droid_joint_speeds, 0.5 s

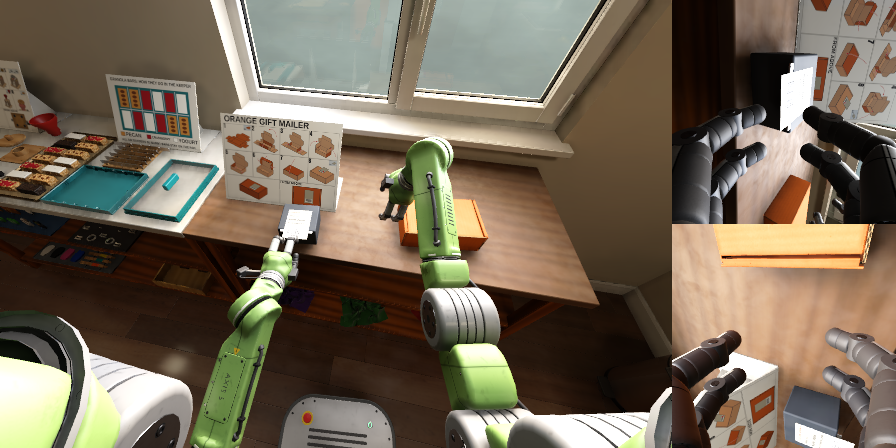R joints -6 6 70 39 45 -113 -136, 652 -99 151, 37 17 -91, -93 0 -37, 69, tips 18 -43 147, 18 42 147, -18 43 147, -18 -43 147. L joints -8 -45 35 120 5 -57 -154, 486 173 114, 88 0 -48, 48 1 88, 30, tips 18 23 147, 18 -23 146, -18 -23 147, -18 23 147. Torso joints 727. Base. Head 5 51. Camera 108 9 708, 63 6 -78, 9 -100 0

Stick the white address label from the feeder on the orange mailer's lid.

[0.00, 0.00, 0.00, 0.00, 0.00, 0.00, 0.00, 0.45, 0.000, 0.000, 0.000, 0.000, 0.000, 0.000, 0.000, 0.000, 0.000, 0.000, 0.000, 0.000, 0.05, 0.16, -0.02, -0.18, 0.03, 0.06, -0.07, 0.85, 0.000, -0.008, -0.003, 0.000, 0.010, -0.004, 0.000, 0.011, -0.004, 0.000, -0.010, -0.004, 0.000, 0.000, 0.000, 0.000, 0.00, 0.00]
